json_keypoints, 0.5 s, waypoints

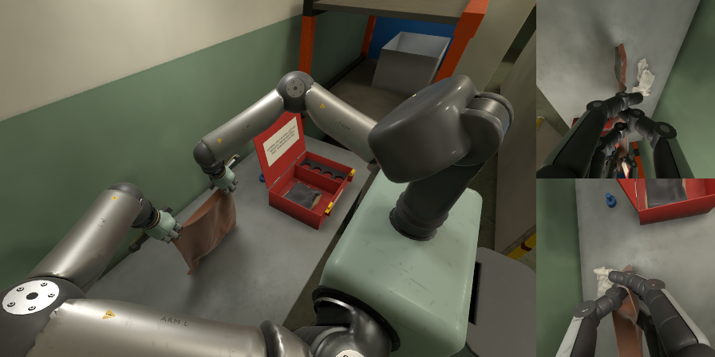R 630 -134 330, 17 -37 -91, -98 -1 -18, 0, tips 0 -2 142, 23 -13 139, 0 10 150, -23 -12 140. L 627 127 346, 17 -34 -92, 98 -2 19, 0, tips 0 -2 140, 23 13 139, 0 -14 149, -23 13 140. Base. Camera 102 329 1016, 43 -59 -69, -82 -58 -1
{"right": {"points": [608.9, -89.3, 439.0, 639.5, -133.9, 331.4, 619.9, -134.0, 327.7], "thumb": [0.0, -2.4, 142.3], "index": [23.0, -12.9, 139.5], "middle": [0.0, 10.1, 149.9], "ring": [-23.0, -12.3, 140.4]}, "left": {"points": [606.2, 168.1, 456.7, 636.5, 127.0, 347.6, 616.9, 127.3, 343.9], "thumb": [0.0, -2.1, 139.7], "index": [23.0, 13.2, 139.4], "middle": [0.0, -13.9, 149.3], "ring": [-23.0, 12.9, 139.6]}, "base": [0.0, 0.0, 0.000]}

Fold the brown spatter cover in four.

{"right": {"points": [556.0, -92.9, 391.6, 591.7, -134.8, 284.5, 571.6, -135.0, 279.8], "thumb": [0.0, 16.6, 129.7], "index": [23.0, -13.4, 139.5], "middle": [0.0, -14.8, 138.4], "ring": [-23.0, -13.6, 139.5]}, "left": {"points": [551.4, 168.7, 406.6, 586.8, 128.4, 298.7, 567.4, 128.6, 294.1], "thumb": [0.0, -16.1, 130.7], "index": [23.0, 13.1, 139.6], "middle": [0.0, 11.0, 138.4], "ring": [-23.0, 13.0, 139.6]}}
